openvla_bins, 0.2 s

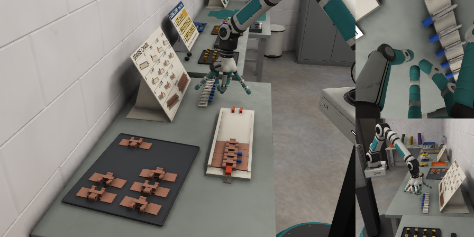R 193 -126 1525, -7 90 44, 6 -43 90, 15, tips 0 -16 145, 110 -36 131, 9 12 145, -9 13 146, -111 -36 131. Base. Camera 703, -2 -87 -50

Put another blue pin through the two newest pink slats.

128 107 167 125 156 144 26 128 127 129 131 127 126 129 129 129 128 128 128 125 127 125 128 128 128
